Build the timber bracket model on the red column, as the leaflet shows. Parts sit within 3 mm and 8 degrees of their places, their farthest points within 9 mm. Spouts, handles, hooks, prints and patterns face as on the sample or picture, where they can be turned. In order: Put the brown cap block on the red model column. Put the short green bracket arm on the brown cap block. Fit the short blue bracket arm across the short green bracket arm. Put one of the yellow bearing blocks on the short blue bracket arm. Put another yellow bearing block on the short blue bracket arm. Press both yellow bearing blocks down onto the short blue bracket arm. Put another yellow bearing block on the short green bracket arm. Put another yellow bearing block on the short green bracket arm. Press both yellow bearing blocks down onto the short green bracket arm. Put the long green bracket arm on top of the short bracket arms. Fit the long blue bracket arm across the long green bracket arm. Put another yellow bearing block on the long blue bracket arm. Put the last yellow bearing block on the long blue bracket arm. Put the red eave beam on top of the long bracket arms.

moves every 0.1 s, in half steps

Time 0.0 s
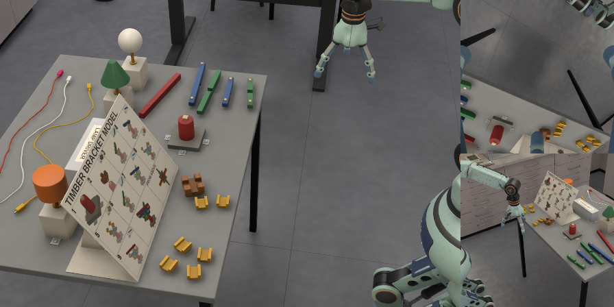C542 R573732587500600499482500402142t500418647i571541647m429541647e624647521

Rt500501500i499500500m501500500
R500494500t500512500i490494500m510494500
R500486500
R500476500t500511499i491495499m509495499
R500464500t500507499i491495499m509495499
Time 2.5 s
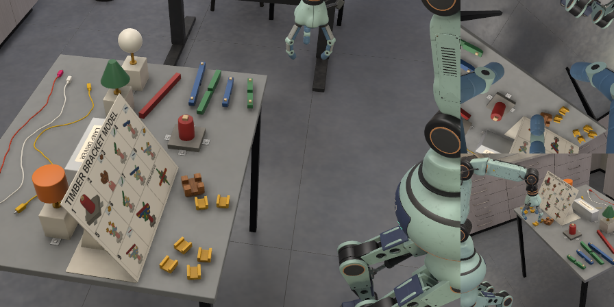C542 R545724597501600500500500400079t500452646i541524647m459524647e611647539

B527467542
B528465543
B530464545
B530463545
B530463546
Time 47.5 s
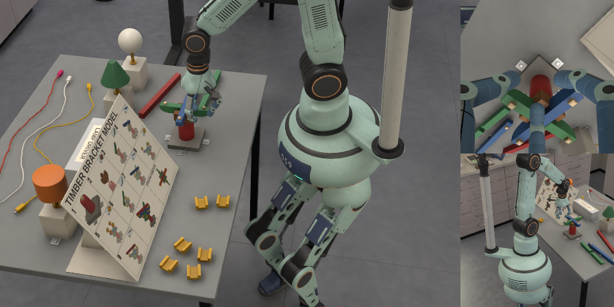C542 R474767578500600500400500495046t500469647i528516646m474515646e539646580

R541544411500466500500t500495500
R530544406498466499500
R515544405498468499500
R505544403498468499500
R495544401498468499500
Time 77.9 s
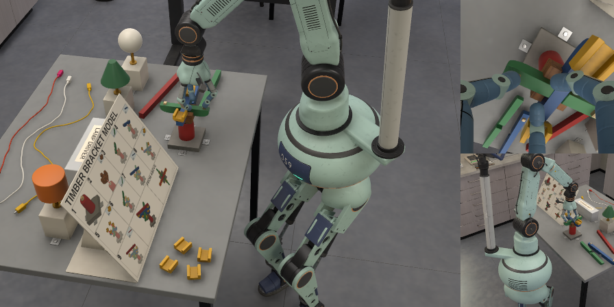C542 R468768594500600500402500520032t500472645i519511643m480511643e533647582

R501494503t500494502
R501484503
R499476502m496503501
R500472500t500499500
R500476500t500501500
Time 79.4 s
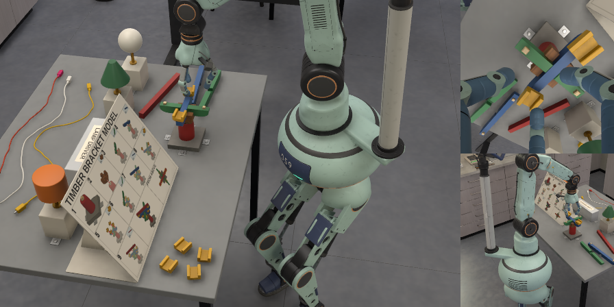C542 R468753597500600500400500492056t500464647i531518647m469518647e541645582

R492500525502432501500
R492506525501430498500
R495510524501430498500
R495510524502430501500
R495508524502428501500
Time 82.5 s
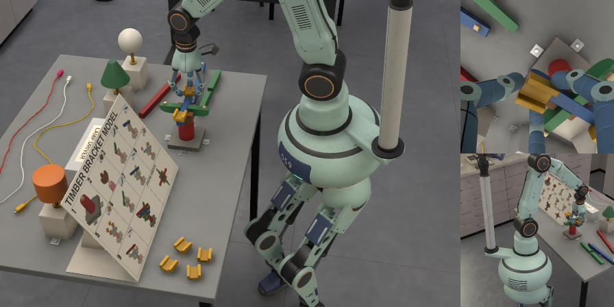C542 R463768610500600500495500400035t500476646i523512646m477512646e525649587

Rm514492494
Ri486493494m514493494
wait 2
R500500500500502500500i486494494
R500500500500506500500
R500500500500508500500
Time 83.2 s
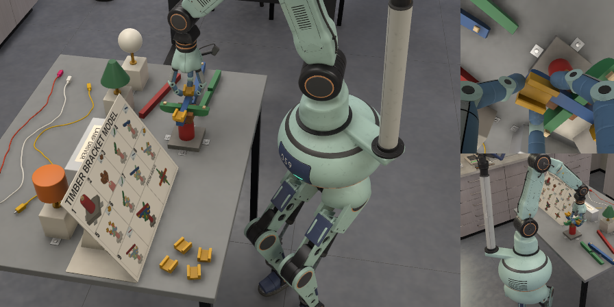C542 R463768610500600500492500400033t500477645i522512646m477512646e525649587

R500500500500510500500
R500500500500510500500
R500500500500510500500
R500500500500508500500
R500500500500506500500
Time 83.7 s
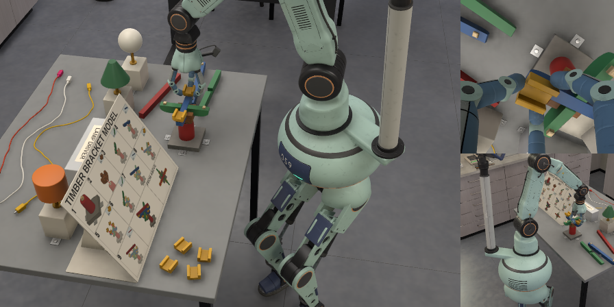C542 R463768610500600500484500401033t500477645i522512646m478512646e525649587

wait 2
Rt500505498i489496496m511496496
Rt500502499i496499499m504498499
Rt500499500i501500500m499500500
Rt500497500i503501500m497501500
Rt500495500i504502500m496502500
Rt500491500i506505500m494505500
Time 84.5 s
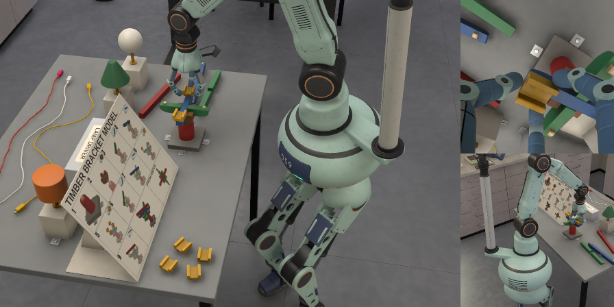C542 R463768610500600500483500402041t500473646i526513646m474514646e525649587

Rt500493501i504504500m496504500
Rt500495501
hold
hold
R500488500
R500474500
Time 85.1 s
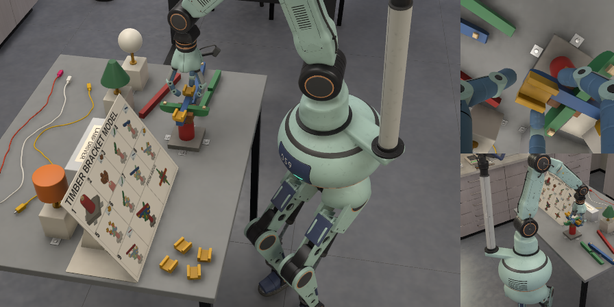C542 R463767610500600500483500402051t500466647i529517646m471517646e526649587

R501466498500504500500
R501464498500510500500t500498500i502501500m498501500
R499472493500522500500
R496484488500538500500t500498500
R496492483500552500500i501501500
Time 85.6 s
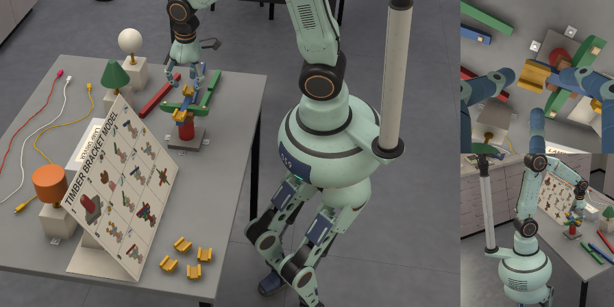C542 R463760609500600500466500406055t500465647i531517646m469518646e531647585

R495494481499562502500
R496496479499566502500
R497496477498568499500
R494498478498570499500
R494498478500570500500
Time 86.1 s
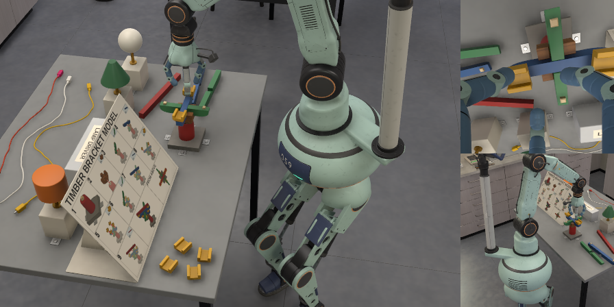C542 R461758603500600500418500443056t500464647i531518646m469518646e531647584

R496498479500568500500
R496498479499570502500
R494498478497570501500
R495498476497570501500
R496500479500568500500
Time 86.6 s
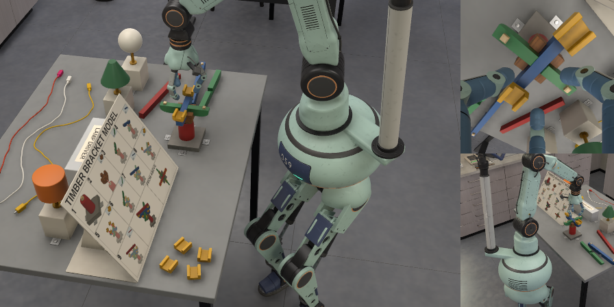C542 R460758597500600500400500504056t500464647i531518646m469518646e532647583

R496498479500568500500
R496498479498568499500
R495498476497570501500
R494500478499568502500
R496498479500568500500
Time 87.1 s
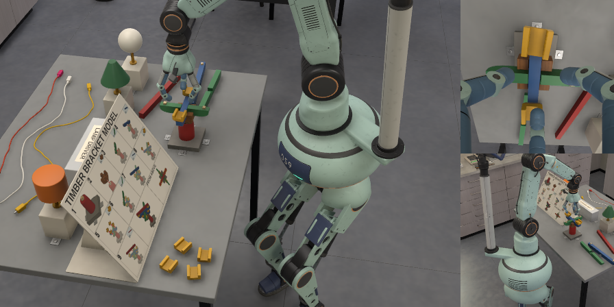C542 R459757591500600500423499563056t500464647i531518646m469518646e532647582

R496498479498570499500
R496498479499570502500
R494498478499568502500
R496498479498568499500
R496498479498564499500
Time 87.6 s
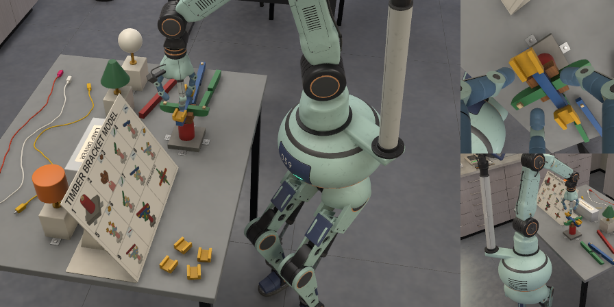C542 R458757585500600500477500597056t500464647i531518646m469518646e531648581

R495498481500562500500
R496498483500552500500
R499500487500540500500
R499500491499528502500
R500500496499518502500
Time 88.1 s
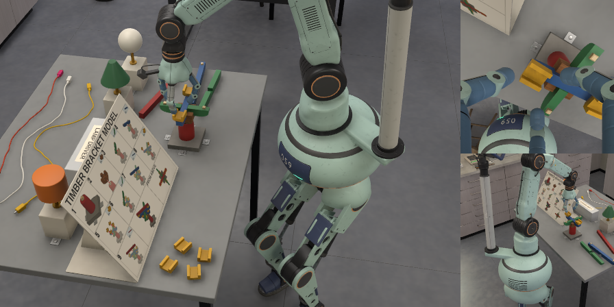C542 R457757581500600500521500598056t500464647i531518646m469518646e531648581

R499500497500508500500
hold
hold
hold
R504506502
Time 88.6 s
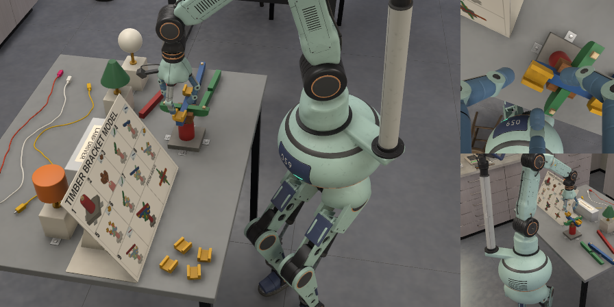C542 R457757581500600501524500597056t500464647i531518646m469518646e531648581

R506516502500502500500
R506530502
R506540502
R504540502
R502534501
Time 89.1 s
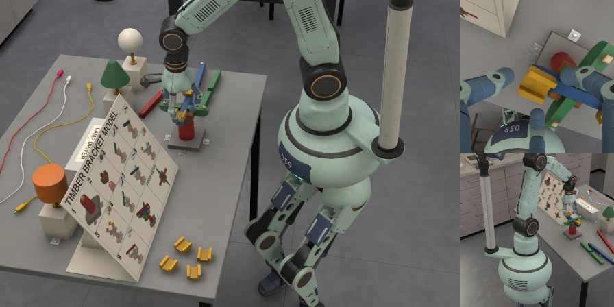C542 R458766581500600501525499597056t500464647i531518646m469518646e527649580

R500522500
R500516500
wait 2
R500500500
hold
Rt500506500i495497500m505497500
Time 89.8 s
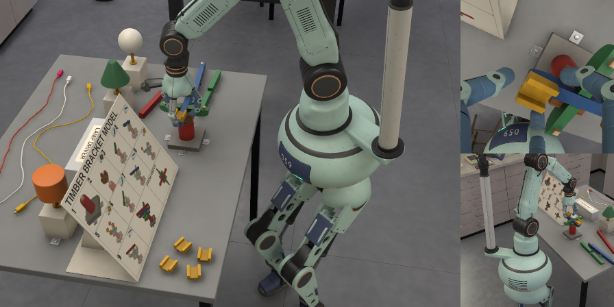C542 R458769581500600501525500597056t500464647i531518646m469518646e525650580

Rt500512500i490494500m510494500
Rt500512500i490494500m510494500
Rt500502500i498499500m502499500
Rt500504498i494497498m505497498
Rt500507496i489494495m510494495
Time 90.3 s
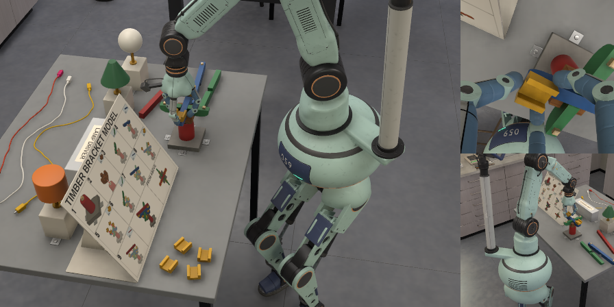C542 R458768581500600501525500597038t500474646i524514647m476513646e525650580

Rt500510496i486492494m514492494
hold
Ri488494495m513494495
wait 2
R500500500498496499500
R500500500500494500500
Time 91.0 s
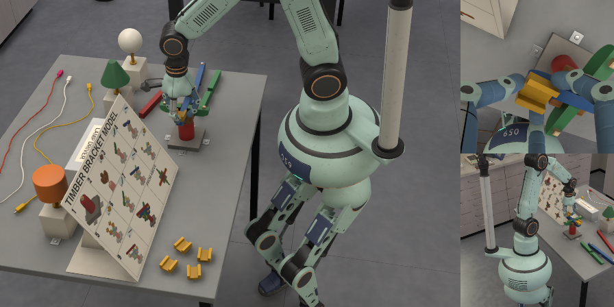C542 R458769581500600500524500597033t500477645i523512646m478512646e525650580

R500500500500492500500
R500500500500488500500
R500500500500488500500
R500500500500492500500
R500500500500496500500
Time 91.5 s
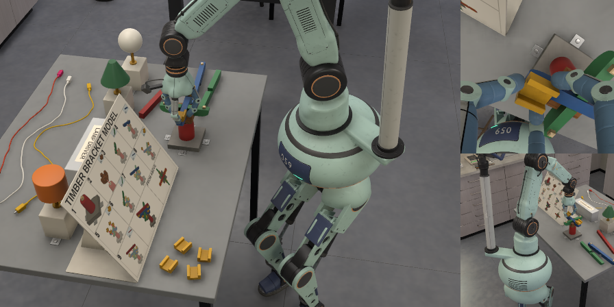C542 R458769581500600500515500599033t500477645i522512646m478512646e525650580

hold
hold
Rt500504499i494497498m507498498
Rt500499500i499500500m501500500
Rt500498500i502501500m498501500
Rt500496500i504502500m497502500
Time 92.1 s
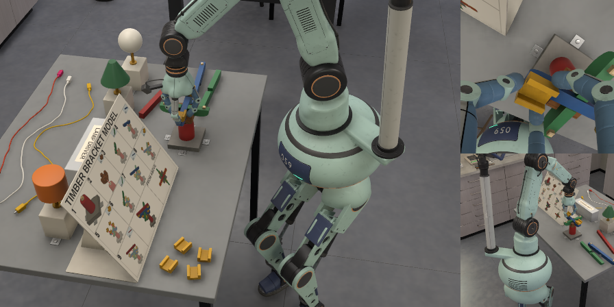C542 R458769581500600500515500599037t500475646i524513646m476512646e525650580

Rt500493500i506503500m495504500
Rt500493500i505503500m495504500
Rt500495501
Rt500497501
hold
hold
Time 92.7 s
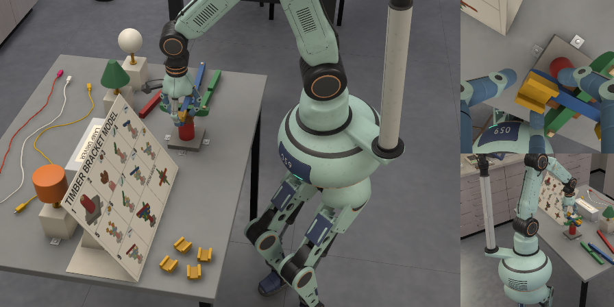C542 R458769581500600500515500599051t500467646i529516646m470517646e525650580

R500486500
R501472498
R502458496500498500500
R501452492500492500500t500498500i502502500m499501500
R502458475500478500500
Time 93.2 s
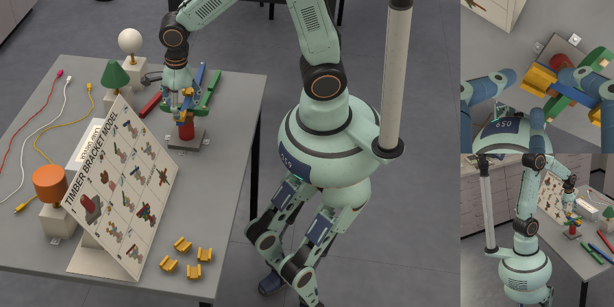C542 R458760580500600500512500599052t500466647i530517646m470517646e530648580

R503474456500464500500t500498500
R504494439500450500500
R506512427500440500500
R507524421500436500500
R506530416501434498500
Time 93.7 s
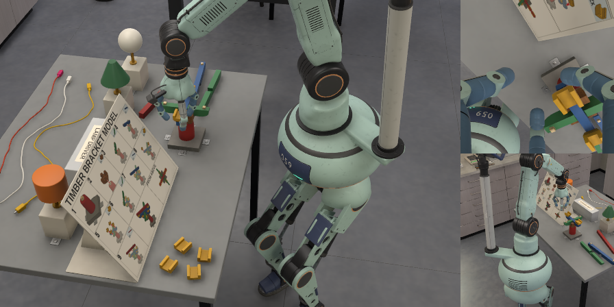C542 R460760563499600501465499594056t500464647i531518646m469518646e531648578

R506532418498434499500
R508534419498434499500
R508534419500434500500
R506534418500432500500
R508534419498434499500
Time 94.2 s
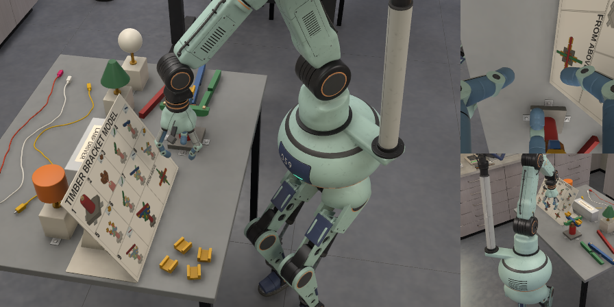C542 R462769541500600501416499555056t500464647i531518646m469518646e523652570

R508534419498434499500
R505532420497434501500
R506534418497432501500
R508534417498432499500
R508534417500434500500
